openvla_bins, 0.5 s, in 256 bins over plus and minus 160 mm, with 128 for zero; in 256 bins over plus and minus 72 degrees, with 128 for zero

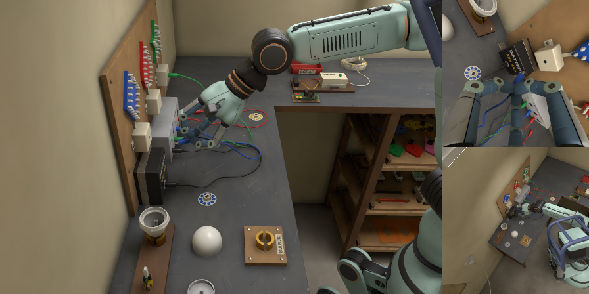R -66 -18 784, -64 65 41, -47 -76 46, 0, tips 0 -10 133, 5 2 131, -7 6 134. Base. Camera 1452, 0 -80 -60

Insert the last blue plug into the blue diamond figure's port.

100 125 125 128 143 140 0 128 128 128 128 128 128 128 128 128 128 128 128
